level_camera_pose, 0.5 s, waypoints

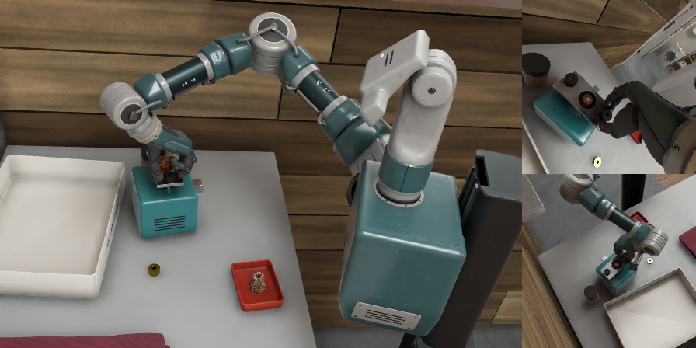R -114 784 1037, 0 100 -2, 85 1 53, 30, tips 15 24 125, 23 69 126, 6 69 125, -10 40 66, -22 39 59. Base. Camera 953, 6 59 80, 99 -11 0
R472696509500600498585501553030t500500500i500500500m500500500r500500500l500500500 B500500500

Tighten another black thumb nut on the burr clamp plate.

R472696509501600498489502599029t501500499r500501500l500500498
